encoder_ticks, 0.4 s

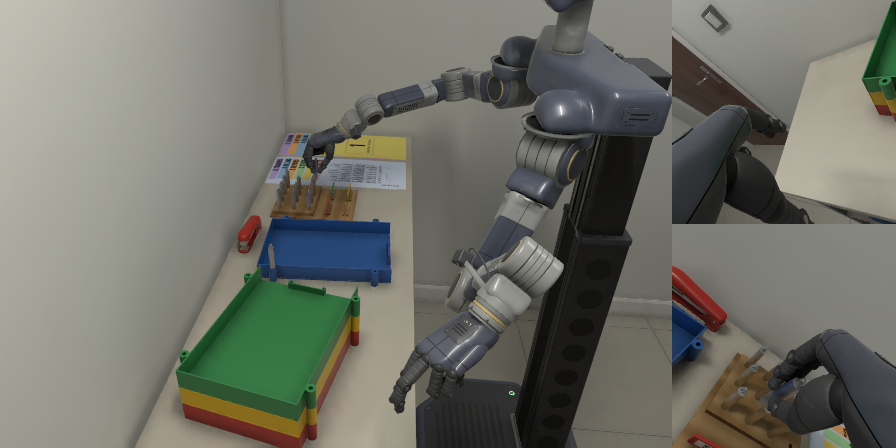R joints 65 74 -98 90 44 -41 41, 595 -304 149, 20 1 -98, 98 3 20, 5, tips 15 35 124, 24 54 125, 6 57 125, -10 41 57, -22 42 51. L joints 47 36 35 105 13 -101 -41, 304 600 222, 14 10 -99, -81 -56 -17, 96, tips 15 12 123, 24 -103 125, 6 -106 125, -10 -40 66, -21 -39 59. Torso joints 673. Base. Camera 384 1202 868, 9 -85 -52, -99 -10 0
2785,2889,935,3076,2544,1584,2518,5,15,35,124,24,54,125,6,57,125,-10,41,57,-22,42,51,2579,2458,2445,3244,2199,895,1585,96,15,12,123,24,-103,125,6,-106,125,-10,-40,66,-21,-39,59,673,0,0,2048

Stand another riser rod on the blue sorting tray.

2771,2848,905,3211,2462,1527,2563,0,16,45,122,23,49,123,6,52,123,-10,43,56,-21,41,51,2578,2456,2446,3244,2199,897,1584,96,15,12,124,24,-106,124,6,-107,125,-10,-40,66,-21,-39,60,674,0,0,2048
